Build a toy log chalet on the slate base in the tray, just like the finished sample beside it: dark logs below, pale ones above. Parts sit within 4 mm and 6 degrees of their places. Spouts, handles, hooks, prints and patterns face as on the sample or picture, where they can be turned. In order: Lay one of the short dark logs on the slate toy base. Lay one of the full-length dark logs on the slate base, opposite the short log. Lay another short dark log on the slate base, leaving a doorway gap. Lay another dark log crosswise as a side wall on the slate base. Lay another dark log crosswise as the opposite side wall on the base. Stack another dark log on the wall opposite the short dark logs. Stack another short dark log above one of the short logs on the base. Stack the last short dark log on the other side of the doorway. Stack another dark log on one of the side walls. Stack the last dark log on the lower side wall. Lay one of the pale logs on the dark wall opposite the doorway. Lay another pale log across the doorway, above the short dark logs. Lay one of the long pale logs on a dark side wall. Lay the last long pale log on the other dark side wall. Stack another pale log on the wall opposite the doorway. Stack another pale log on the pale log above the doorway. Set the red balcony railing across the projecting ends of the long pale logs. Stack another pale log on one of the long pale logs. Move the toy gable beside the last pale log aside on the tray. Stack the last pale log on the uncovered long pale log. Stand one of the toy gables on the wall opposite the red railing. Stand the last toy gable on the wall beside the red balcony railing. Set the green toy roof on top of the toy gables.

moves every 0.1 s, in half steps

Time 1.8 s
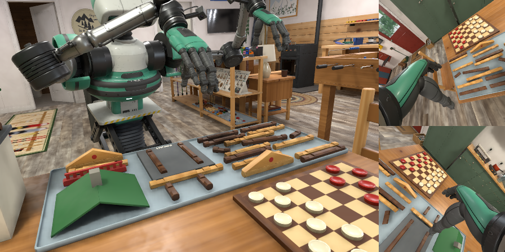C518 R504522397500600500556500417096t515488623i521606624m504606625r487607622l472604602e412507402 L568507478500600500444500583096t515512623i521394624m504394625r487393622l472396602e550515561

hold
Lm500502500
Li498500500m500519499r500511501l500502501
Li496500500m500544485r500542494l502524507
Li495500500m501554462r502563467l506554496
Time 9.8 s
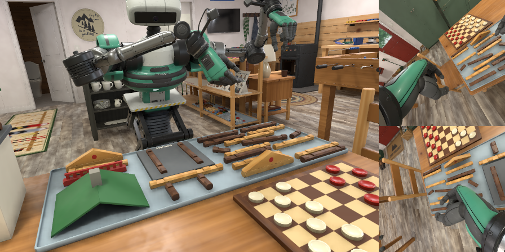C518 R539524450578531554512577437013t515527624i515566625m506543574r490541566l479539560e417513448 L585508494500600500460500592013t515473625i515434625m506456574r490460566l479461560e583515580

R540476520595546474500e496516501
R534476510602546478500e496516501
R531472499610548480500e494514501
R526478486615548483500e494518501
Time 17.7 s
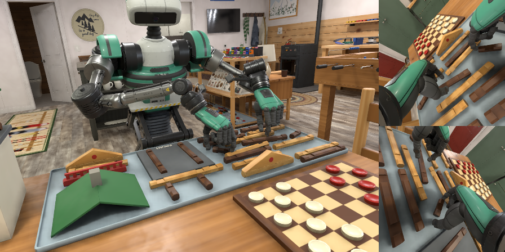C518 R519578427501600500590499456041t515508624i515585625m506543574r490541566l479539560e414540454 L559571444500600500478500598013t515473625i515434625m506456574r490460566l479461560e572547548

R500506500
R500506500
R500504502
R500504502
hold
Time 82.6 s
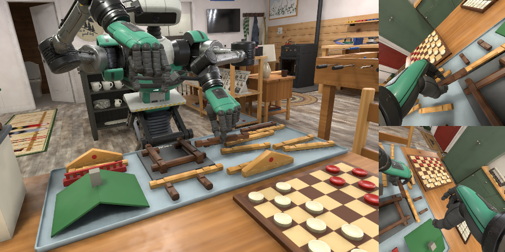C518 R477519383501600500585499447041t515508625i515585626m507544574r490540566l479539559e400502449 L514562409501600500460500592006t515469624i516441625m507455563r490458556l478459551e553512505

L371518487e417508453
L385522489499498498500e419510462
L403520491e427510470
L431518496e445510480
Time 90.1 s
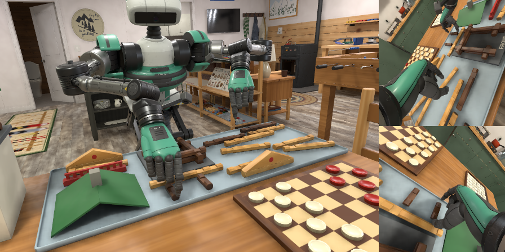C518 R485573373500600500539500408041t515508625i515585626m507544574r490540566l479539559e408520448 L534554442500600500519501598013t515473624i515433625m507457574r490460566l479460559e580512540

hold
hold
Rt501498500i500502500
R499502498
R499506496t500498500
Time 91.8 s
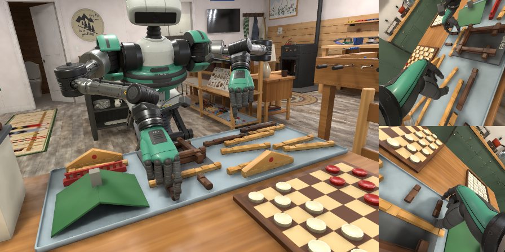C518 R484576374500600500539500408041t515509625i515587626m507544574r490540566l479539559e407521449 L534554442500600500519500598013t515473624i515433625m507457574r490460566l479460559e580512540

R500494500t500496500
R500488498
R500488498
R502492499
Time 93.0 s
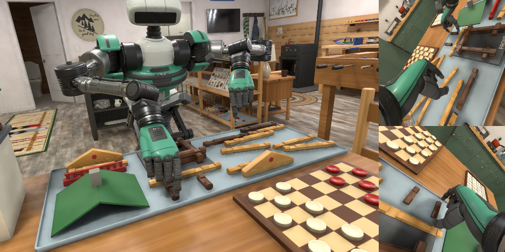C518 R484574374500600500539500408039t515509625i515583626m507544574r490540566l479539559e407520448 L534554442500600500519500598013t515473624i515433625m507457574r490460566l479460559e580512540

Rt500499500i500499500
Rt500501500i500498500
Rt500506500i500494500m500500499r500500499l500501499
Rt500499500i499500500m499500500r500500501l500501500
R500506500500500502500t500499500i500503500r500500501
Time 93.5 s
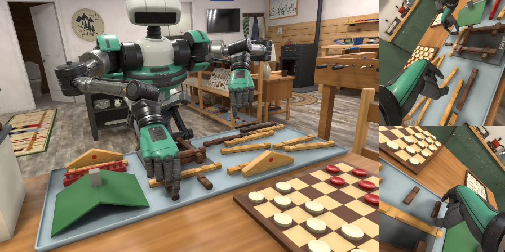C518 R484574374500600500539500408036t515511625i515580626m506544574r490540566l478540559e407520448 L534554442500600500519500598013t515473624i515433625m507457574r490460566l479460559e580512540

R500514502m500500501
R501518502l501499500
R500516500
R500510500
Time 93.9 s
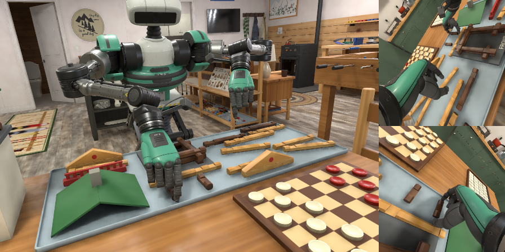C518 R484578374499600500539501408039t515510625i515583626m506544574r490540566l479539559e408522449 L534554442500600500519500598013t515473624i515433625m507457574r490460566l479460559e580512540

R500506500
R502504500
hold
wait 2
Rt500504500i500496500
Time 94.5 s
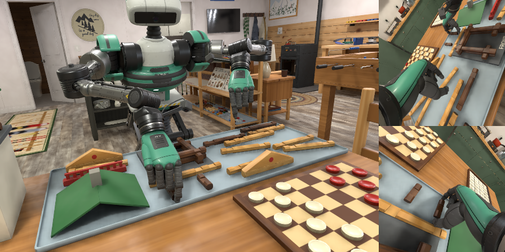C518 R484578374499600500539500408038t515510625i515583626m506544574r490540566l479539559e408522449 L534554442500600500519500598013t515473624i515433625m507457574r490460566l479460559e580512540

hold
Rt500504500i500496500
Rt500503500i500495500
Rt500500499i500499500
Rt500504499i500495499m500500499r500500498
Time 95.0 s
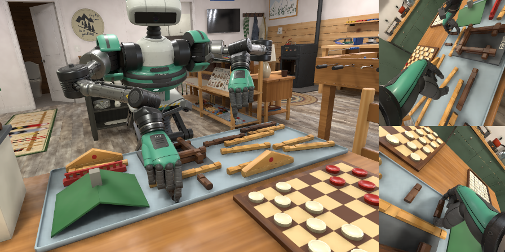C518 R484578374499600500539500408034t515513625i515580626m506544574r490540566l479539559e408522449 L534554442500600500519500598013t515473624i515433625m507457574r490460566l479460559e580512540

Rt501508499i501492499m500500497r500500497l500500497
Rr500500497l501500497
R500492502t500510499i500491499m500500497r500500497
R499480506500496500500i500491499m500500497r500500497l501501497e490486498
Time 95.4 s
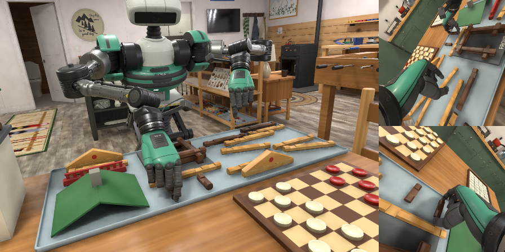C518 R484578374499600500539500408032t515514624i515579625m506544571r490540563l480539557e408522449 L534554442500600500519500598013t515473624i515433625m507457574r490460566l479460559e580512540

R501464515500488500500m500500497r500500497e480480497
R503452532500476500500m500500497r500500497l500500498e467480500
R504450552500464500500m500500497r500500497l500500498
R504454567500452498500
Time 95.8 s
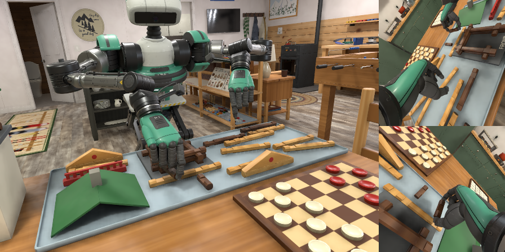C518 R485568382499600499558500418032t515514624i515579625m506544567r491540559l479539553e401518449 L534553442500600500519500598013t515473624i515433625m507457574r490460566l479460559e580512540

R506466576500446498500m500500497r500501498l500501498
R506474578502444500500
R506478578502442500500
R507484580502440500500m500501498r499501499l500501499
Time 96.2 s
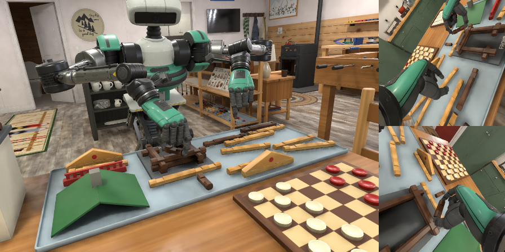C518 R486563399499600499586500449032t515514624i515579625m506544564r491541557l479540552e392518450 L534554442500600500519500598013t515473624i515433625m507457574r490460566l479460559e580512540

R507488580502442500500e480500505
R507492580502442499500e485500504
R507496580502440499500r500502499l500501500
R505500580502440500500
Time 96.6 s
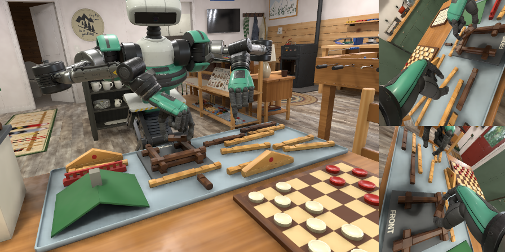C518 R488561416500600499600500491033t515514624i515579625m506545563r490542556l478542551e388518451 L534554442500600500519500598013t515473624i515433625m507457574r490460566l479460559e580512540

R505506580502442500500
R508510578502444499500
R506516569502450500500
R505522555500460500500
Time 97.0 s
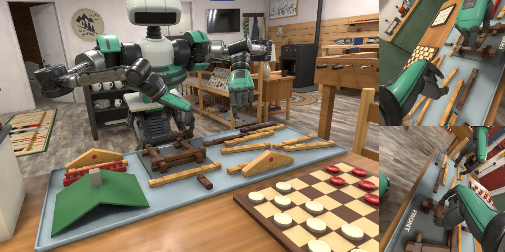C518 R489564431499600499596501529033t515514624i515579625m506545563r490543556l478542551e389522452 L534554442500600500519500598013t515473624i515433625m507457574r490460566l479460559e580512540

R505524540500470500500
R503524523502484500500
R500518510502494500500e502502500
hold
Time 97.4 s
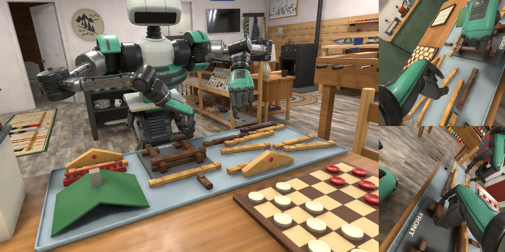C518 R490569436500600500592500540033t515514624i515579625m506545563r490543556l478542551e391524452 L534554442500600500519500598013t515473624i515433625m507457574r490460566l479460559e580512540

hold
hold
R500500500
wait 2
R500502500500498500500
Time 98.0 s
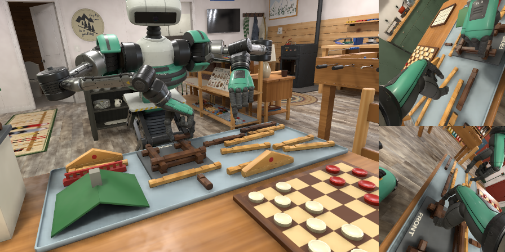C518 R490569436500600500592500540033t515514624i515579625m506545563r490543556l478542551e391524452 L534554442500600500519500598013t515473624i515433625m507457574r490460566l479460559e580512540

R500504500500496498500
R500506500
R500508500500500500500
R500508502
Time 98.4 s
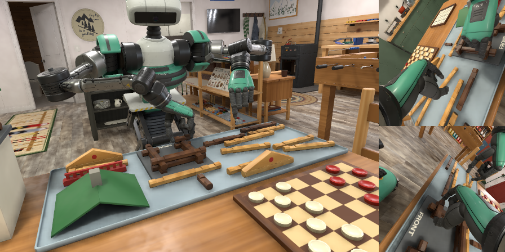C518 R490570435500600500591500541033t515514624i515579625m506545563r490543556l478542551e391524452 L534554442500600500519500598013t515473624i515433625m507457574r490460566l479460559e580512540

R500506502
hold
R500502500
hold
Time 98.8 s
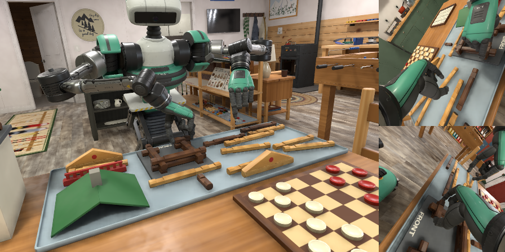C518 R490571436500600500591500541033t515514624i515579625m506545563r490543556l478542551e391525452 L534554442500600500519500598013t515473624i515433625m507457574r490460566l479460559e580512540

hold
hold
Rt500504500i501495500 L495506503500494500500
Rt500499500i500499500 L488514505500486502500
Ri500501500 L477530509500474500500
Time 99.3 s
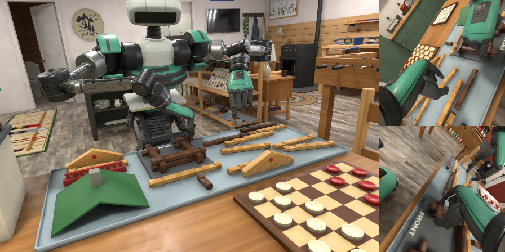C518 R490571436500600500591500541034t515513624i515579625m506545563r490543556l478542551e391525452 L533555442499600500514500599013t515473624i515433625m507457574r490460566l479460559e580512540

R500498500t500499500i500502500 L468544513500460500500
R501492494500504500500t500498500i500502500 L461554515500452500500
R504486484500512500500t500497500i500503500 L459556517500448500500e482518463
R507484471500526500500t500496500i500504500m500499504r500500503l501498502 L463548516500454500500
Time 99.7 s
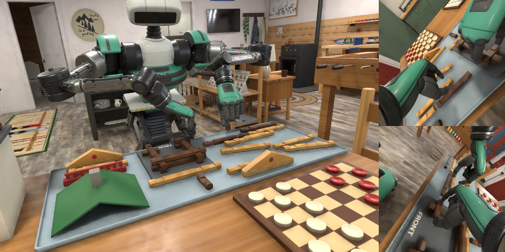C518 R490570434500600500593500537037t515511624i515582625m506545563r490543556l478542551e391524452 L525566445499600500481499598013t515473624i515433625m507457574r490460566l479460559e577516534

R510482457500538500500m500499506r500499504l500499502 L470538513500462500500
R516480444500546500500m500500506r500497505l500498506 L479526509500474500500
R517482438500554500500m500500506r500498505l500500504e510480494 L486516505500484500500
R518484434498556500500m500500505r500500504l500500502e510478494
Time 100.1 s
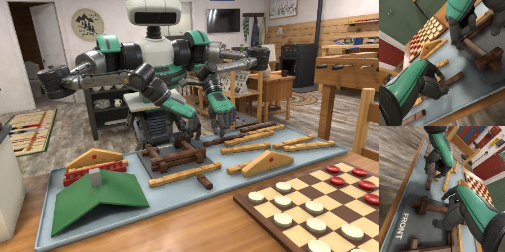C518 R493567425500600501600500510041t515508624i515585625m506544569r490541561l478540555e392521451 L521572447499600500462500592013t515473624i515433625m507457574r490460566l479460559e574519529

R518484434498558500500m500499504r500501503l500500502 L500502502
R520488435498558500500r500500502
R520490433498558500500m500500501
R519494432500556500500r500499501l501500501
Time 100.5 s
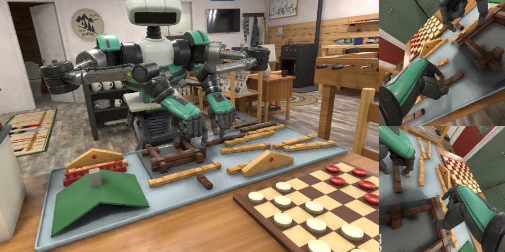C518 R497563408500600500593500462041t515508624i515585625m506543574r490541565l478540558e397518449 L521573447499600500460499592013t515473624i515433625m507457574r490460566l479460559e574520529

R518496434500556502500
R518500434498558501500r500500501
R518506434498558501500l500499501e553488494
R518514436498556500500e558490498
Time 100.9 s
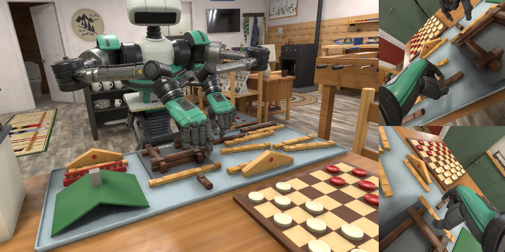C518 R501564394500600501569501427041t515508624i515585625m506544574r490540566l479540559e407516448 L521573447499600500460499592013t515473624i515433625m507457574r490460566l479460559e574520529

R517520440498552500500
R513528454498542501500
R510536467498530501500
R507534481498516501500
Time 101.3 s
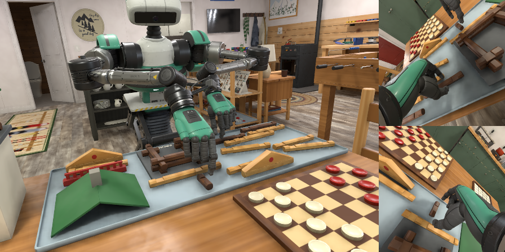C518 R504568384500600500545500411041t515508624i515585625m506544574r490540566l478539559e419517449 L521573447499600500460499592013t515473624i515433625m507457574r490460566l479460559e574519529

R502526492500506500500
R500514498500502500500
hold
hold
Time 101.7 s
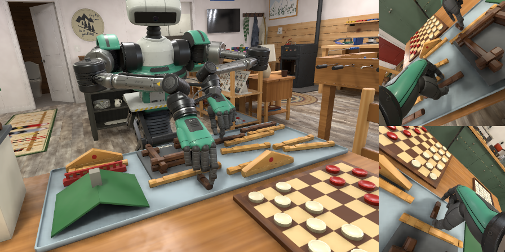C518 R504573382500600500540500408041t515508624i515585625m506544574r490540566l478539559e421519449 L521573447499600500460499592013t515473624i515433625m507457574r490460566l479460559e574519529

hold
hold
R500508502500502500500t500503500i500498500
R500516502t501507500i501493500m500500498r500500498l501500499
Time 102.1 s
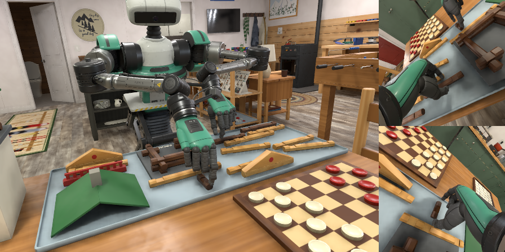C518 R504574382500600500539500408039t515509624i515584625m506544574r490540566l478539559e421519449 L521573447499600500460499592013t515473624i515433625m507457574r490460566l479460559e574519529

R500522502t500502500i500498500m499500500r499500500l501500500
R500520500i500501500m500500501r500500501
R500516500r500500501l500500501
R500508500
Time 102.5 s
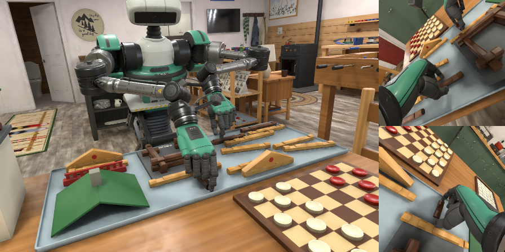C518 R504578382500600500539500408037t515511624i515583625m506544574r490540566l479539560e422521450 L521573447499600500460499592013t515473624i515433625m507457574r490460566l479460559e574519529

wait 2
Rt500503500i500497500
Rt500506500i500495500
Ri500495500
Rt501500500i500499500
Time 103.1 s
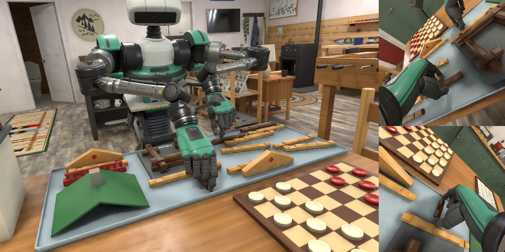C518 R504578382500600500539500408033t515514624i515580625m506544574r490540566l479539560e422521450 L521573447499600500460499592013t515473624i515433625m507457574r490460566l479460559e574519529

Rt501504500i501495500m500500499r500500499l500500499
Rt500508499i501491499m500500497r500500497l500500497
R500498502t500509499l501500497
R499486504t500510499i501491499m500500497r500500497l501501497
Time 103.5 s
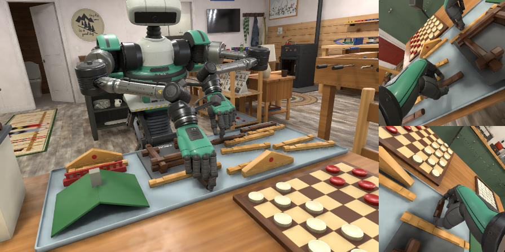C518 R504578382500600500539500408032t515514624i515579625m506544572r490540564l479539557e422521450 L521573447499600500460499592013t515473624i515433625m507457574r490460566l479460559e574519529

R494472507500494500500m500500497r500500497l501501497
R484458517500482500500m500500497r500500497
R473450528500468500500i500491499m500500497r500500497l500500498e436478491
R461452540500456500500e419478495
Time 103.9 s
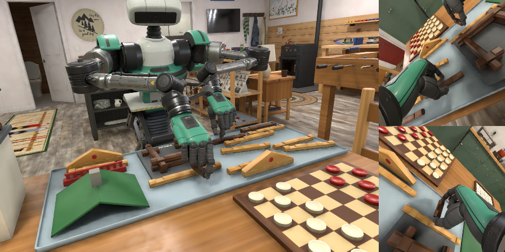C518 R501570386500600500551500414032t515514624i515579625m506544568r490540560l479540554e414518448 L521573447499600500460499592013t515473624i515433625m507457574r490460566l479460559e574520529

R453460550500448500500m500500497r500501497l500500498
R450466554500444500500
R449476556502442500500m500500497l500501498
R450482554502440500500r500501498
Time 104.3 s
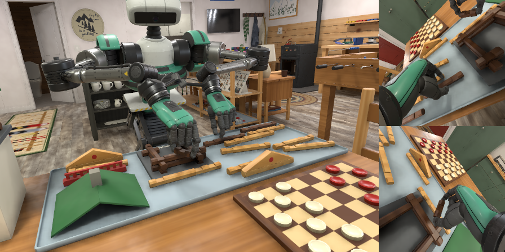C518 R491563397500600499580500440032t515514624i515579625m506544565r490541558l479540552e396516449 L521573447499600500460499592013t515473624i515433625m507457574r490460566l479460559e574520529

R450486554502440500500
R450490554502440499500m500501498r499501499l500501499
R449494556502440499500
R449498556502440500500
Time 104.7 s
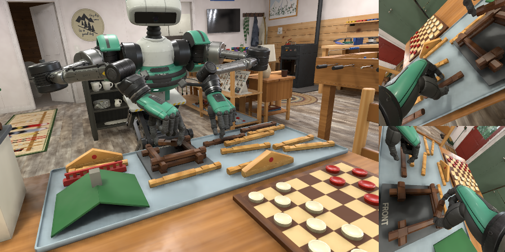C518 R480561409500600499598500480032t515514624i515579625m506545563r490542556l478542551e384518453 L521573447499600500460499592013t515473624i515433625m507457574r490460566l479460559e574520529

R450502554502440500500e466502514
R450510552502442500500e470502513
R453514550502446500500
R461520542502456500500
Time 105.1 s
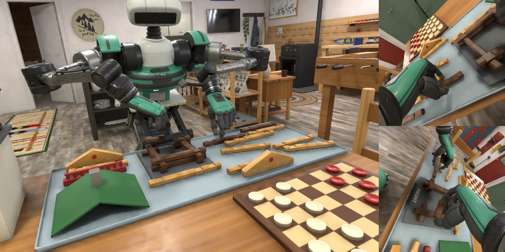C518 R471563418500600499598500518032t515514624i515579625m506545562r490542556l478542551e377519456 L521573447499600500460499592013t515473624i515433625m507457574r490460566l479460559e574520529

R472524532502466500500
R483524520502478500500
R491522510502488500500
hold
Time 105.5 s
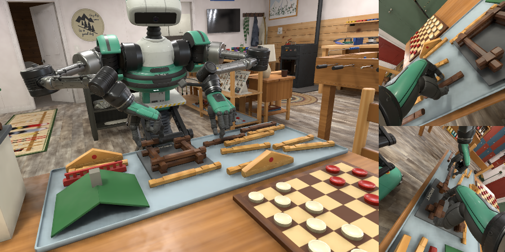C518 R465568424500600500592500539032t515514624i515579625m506545562r490542556l478542551e375521458 L521573447499600500460499592013t515473624i515433625m507457574r490460566l479460559e574520529

R500504502
hold
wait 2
R500502500500500502500 L499504498
R500504500499498504500 L499508498
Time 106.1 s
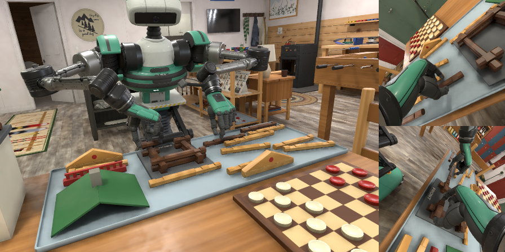C518 R465569425499600500592501539032t515514624i515579625m506545562r490542556l478542551e375521457 L520573447499600500460499592013t515473624i515433625m507457574r490460566l479460559e574520529

R500506500 L498512500
R500506500 L500514500
R500506502 L500516500
R500506502 L500514500
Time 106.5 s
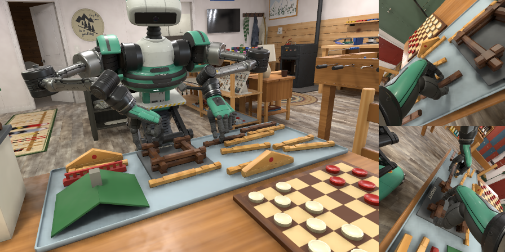C518 R465570425498600500592502540032t515514624i515579625m506545562r490542556l478542551e376522457 L520576447499600500460499592013t515473624i515433625m507457574r490460566l479460559e574521528

L500510500
L500508500
R500500500
hold
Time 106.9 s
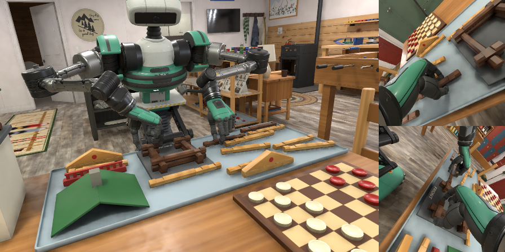C518 R465571425498600500592502540032t515514624i515579625m506545562r490542556l478542551e376522457 L520578447499600500460499592013t515473624i515433625m507457574r490460566l479460559e573522528

hold
hold
Rt500505500i501496500 Lt499495500i500505500
R500500500t501500500i500499500
Rt500499500i500501500 Lt500495500i500505500
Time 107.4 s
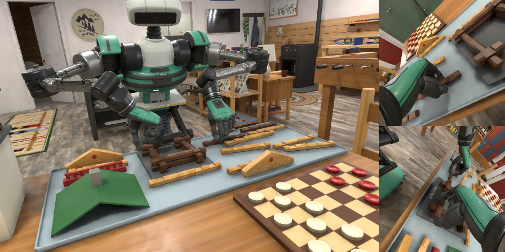C518 R465571425498600500592502540034t515513624i515579625m506545562r490542556l478542551e376522457 L520578447499600500460499592007t515469624i515437626m507457574r490460566l479460559e573522528

Rt500498500i500502500 Lt500496500i500505500
Rt500498500i500502500 Lt500498499i500502499
Rt500497500i500503500 Lt501494498i501506498m500500499r500500499l500500499
Rt500497500i500504500m500499504r500500503l500499503 Lt501492497i501508497m500500497r500500497l500500497
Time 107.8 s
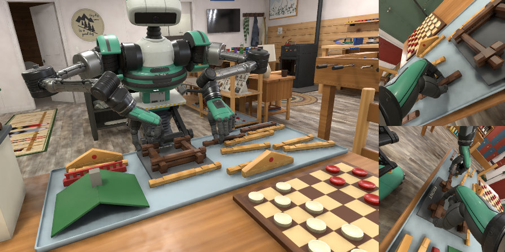C518 R465571425498600500592502540038t515510624i515582625m506545562r490542556l478542551e376522457 L520578447499600500460499592005t515468624i515438625m507457573r490460565l479460559e573522528

Rm500499506r500499504
Ri500502500m500500506r500498507l501498506 Li501508498m500500497r500500497l501500497
Rt500499500m500500506 Lm500500497r500500497
Rm500500506r500500504l500500503 Lm500500497l501499498
